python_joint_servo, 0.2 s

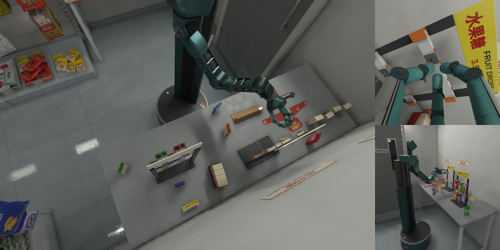R joints -72 42 93 10 -78 57, 332 640 338, 67 72 -17, 65 -46 60, 11, tips 0 -14 152, 12 7 152, -12 7 152. Torso joints 670. Base. Camera 846 229 1226, -35 -6 -94, -34 94 7
arm.servo_j([-1.256, 0.741, 1.631, 0.179, -1.358, 1.001])
arm.gripper.move(0.011)
arm.move_thumb(0.000, -0.014, 0.152)
arm.move_index(0.012, 0.007, 0.152)
arm.move_middle(-0.012, 0.007, 0.152)
torso.move(0.670)
base.move(0.000, 0.000, 0.000)

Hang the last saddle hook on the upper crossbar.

arm.servo_j([-1.260, 0.740, 1.638, 0.174, -1.364, 1.006])
